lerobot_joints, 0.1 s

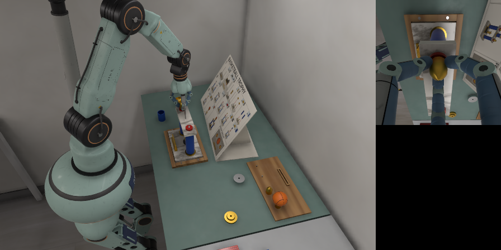R joints -36 22 114 -6 38 72, 348 258 200, 0 0 -100, 86 -52 0, 21, tips 0 -18 146, 16 9 146, -16 9 146. Torso joints 291. Base. Camera 173 -779 1010, 14 73 -66, 97 -22 -4
{"j1.pos": -35.6, "j2.pos": 22.3, "j3.pos": 114.5, "j4.pos": -6.3, "j5.pos": 37.9, "j6.pos": 71.5, "grip.pos": 14, "thumb_x.pos": 0.0, "thumb_y.pos": -18.1, "thumb_z.pos": 145.7, "index_x.pos": 15.9, "index_y.pos": 9.4, "index_z.pos": 145.8, "middle_x.pos": -15.9, "middle_y.pos": 8.8, "middle_z.pos": 146.0, "t1.pos": 291.2, "forward.pos": 0.0, "left.pos": 0.0, "turn_left.pos": 0.0}

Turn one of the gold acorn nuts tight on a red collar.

{"j1.pos": -35.7, "j2.pos": 22.1, "j3.pos": 114.5, "j4.pos": -6.2, "j5.pos": 37.9, "j6.pos": 101.5, "grip.pos": 4, "thumb_x.pos": 0.0, "thumb_y.pos": -9.5, "thumb_z.pos": 141.9, "index_x.pos": 5.7, "index_y.pos": 4.0, "index_z.pos": 140.9, "middle_x.pos": -4.6, "middle_y.pos": 2.3, "middle_z.pos": 140.1, "t1.pos": 291.3, "forward.pos": 0.0, "left.pos": 0.1, "turn_left.pos": 0.0}
